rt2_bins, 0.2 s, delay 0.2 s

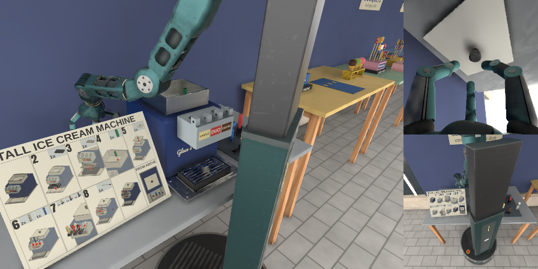R 596 33 809, 28 23 -93, -24 96 16, 49, tips 0 -33 153, 28 16 152, -29 16 152. Base. Camera -201 616 1312, 38 -79 -47, -89 -45 5

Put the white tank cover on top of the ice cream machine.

0 128 129 127 129 128 129 170 128 128 128 128 128 128 128 128 128 128 128 128
